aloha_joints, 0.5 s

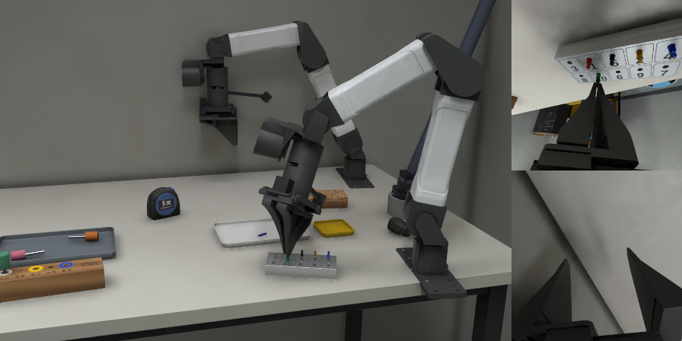R joints 0 25 74 81 89 1, 398 -296 120, -1 1 -100, 1 100 1, 75. L joints 11 -10 132 41 116 55, 326 291 46, 34 38 -86, -74 67 0, 3. Camera 469 1319 493, -8 -96 -28, -100 8 1
[0.189, -0.167, 2.300, 0.710, 2.020, 0.959, 0.04, 0.001, 0.441, 1.291, 1.419, 1.556, 0.015, 1.00]

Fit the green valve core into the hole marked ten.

[0.189, -0.157, 2.319, 0.681, 2.020, 0.959, 0.02, 0.001, 0.441, 1.291, 1.419, 1.556, 0.015, 1.00]
